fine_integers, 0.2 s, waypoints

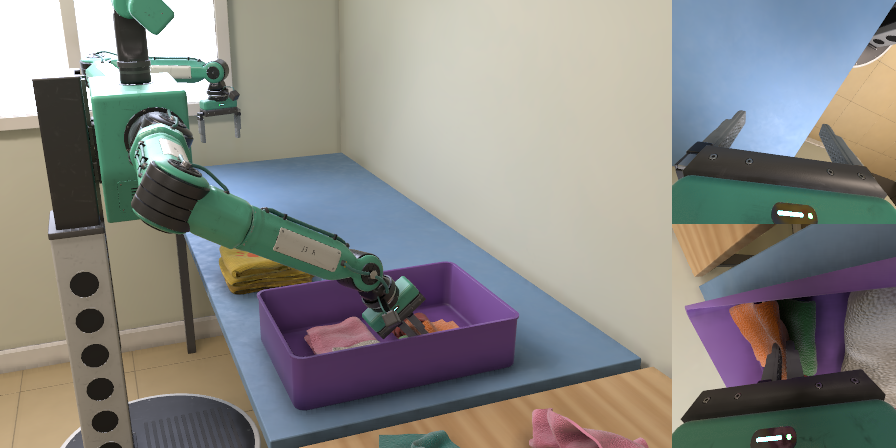R 496 -632 60, 63 0 -78, -78 1 -63, 8. L 329 507 234, 0 0 -100, -97 -24 0, 110. Base. Camera -58 -1732 740, 31 89 -34, 94 -33 -2
49562,-63174,6003,-18147,18400,-6454,760,32881,50732,23377,24702,-19405,-58,10955,0,0,0

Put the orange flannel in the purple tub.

49611,-63193,6201,-18139,18402,-6452,3960,32882,50729,23381,24695,-19398,-47,10955,-2,-6,-1
